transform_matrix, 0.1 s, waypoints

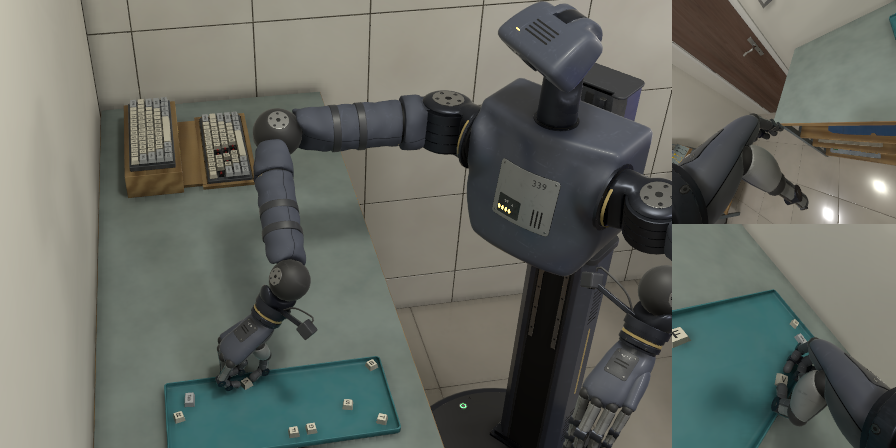R 621 -234 5, 0 0 -100, 95 -31 0, 9, tips 18 30 106, 18 64 108, 7 44 74, -10 40 66, -22 39 59. L 460 351 223, 0 0 -100, -100 0 0, 96, tips 15 12 123, 21 -106 124, 4 -106 125, -13 -107 122, -28 -104 102. Base. Camera 1396 694 1284, -59 -54 -61, -68 74 1
right matrix: 0.313 0.950 -0.002 0.621 0.950 -0.313 -0.002 -0.234 -0.003 -0.001 -1.000 0.005; gripper: 0.009; thumb: 0.018 0.030 0.106; index: 0.018 0.064 0.108; middle: 0.007 0.044 0.074; ring: -0.010 0.040 0.066; little: -0.022 0.039 0.059
left matrix: 0.000 -1.000 0.000 0.460 -1.000 0.000 0.000 0.351 0.000 0.000 -1.000 0.223; gripper: 0.096; thumb: 0.015 0.012 0.123; index: 0.021 -0.106 0.124; middle: 0.004 -0.106 0.125; ring: -0.013 -0.107 0.122; little: -0.028 -0.104 0.102
base: 0.000 0.000 0.000

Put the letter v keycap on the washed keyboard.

right matrix: 0.313 0.950 0.006 0.621 0.950 -0.313 0.004 -0.234 0.005 0.004 -1.000 0.004; ring: -0.010 0.040 0.065; little: -0.021 0.039 0.059
left matrix: 0.000 -1.000 0.000 0.460 -1.000 0.000 0.000 0.350 0.000 0.000 -1.000 0.223
